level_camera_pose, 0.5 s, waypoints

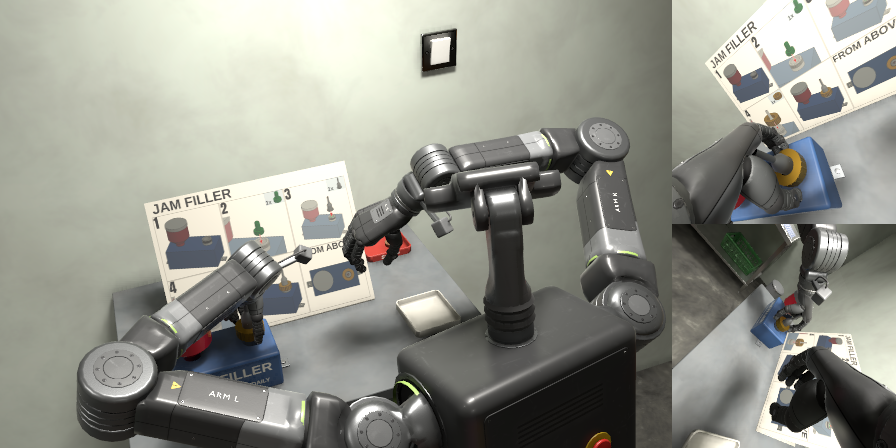R 16 761 1088, -5 96 29, -98 1 -21, 32, tips 15 23 124, 21 71 126, 4 71 125, -13 71 122, -28 73 109. L -220 842 1022, 1 100 1, 55 0 -84, 57, tips 15 -11 124, 23 -83 126, 6 -83 125, -10 -40 66, -21 -39 59. Base. Camera 955, -4 53 85, 100 7 0
R504690522495596529402501479032t500500500i500500500m500500500r500500500l500500500 L445710505501600501555500416057t500500500i500500500m500500500r500500500l500500500 B500500500

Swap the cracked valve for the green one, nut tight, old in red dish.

R504690522494596529402500479033m500501500l501500499 L445710506500600501599499513057t499500500
